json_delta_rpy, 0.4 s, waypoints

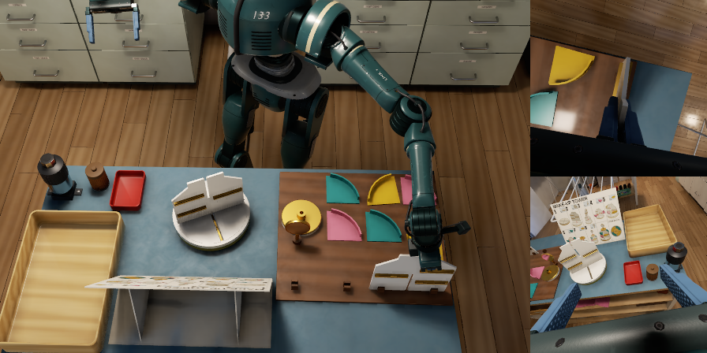R 358 -260 406, 66 51 -56, 60 -80 -2, 110. L 372 728 167, -14 22 -97, 85 53 0, 5. Base. Camera 1139 787 1527, -46 -33 -82, -56 83 -2

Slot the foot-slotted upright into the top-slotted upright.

{"left": {"position": {"x": 0.5, "y": -0.1, "z": 20.0}, "grip": 0.00}}
